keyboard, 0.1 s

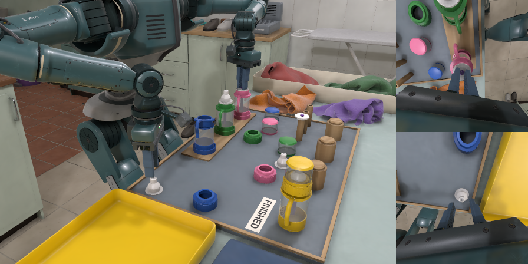R -110 416 676, 0 100 0, -10 0 -100, 34. L 151 360 1116, 1 100 0, -64 0 77, 11. Base. Camera 1291, 0 43 90, 100 0 0

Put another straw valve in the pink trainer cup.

L> z15
